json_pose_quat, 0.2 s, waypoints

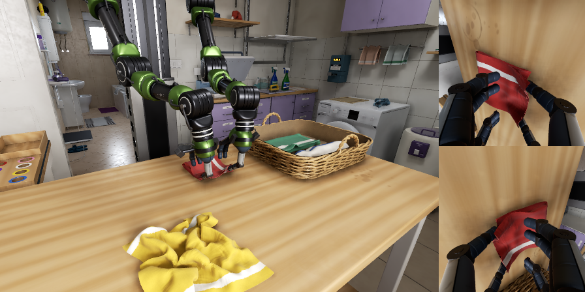R 583 -54 920, -49 14 -86, -87 0 49, 41, tips 0 -30 145, 12 28 147, -12 28 147. L 583 52 921, -48 -14 -86, 87 0 -49, 40, tips 0 29 145, 12 -28 147, -12 -28 147. Base. Camera 1190 -361 1263, -79 49 -36, 53 85 0
{"right": {"position": [0.583, -0.054, 0.920], "rotation": [0.131, 0.670, -0.694, -0.228], "gripper": 0.041, "thumb": [0.000, -0.030, 0.145], "index": [0.012, 0.028, 0.147], "middle": [-0.012, 0.028, 0.147]}, "left": {"position": [0.583, 0.052, 0.921], "rotation": [0.131, -0.671, -0.694, 0.225], "gripper": 0.040, "thumb": [0.000, 0.029, 0.145], "index": [0.012, -0.028, 0.147], "middle": [-0.012, -0.028, 0.147]}, "base": [0.000, 0.000, 0.000]}

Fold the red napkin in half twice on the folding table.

{"right": {"position": [0.582, -0.055, 0.921], "index": [0.012, 0.028, 0.146]}, "left": {"position": [0.583, 0.052, 0.922], "thumb": [0.000, 0.030, 0.146], "middle": [-0.012, -0.029, 0.146]}}
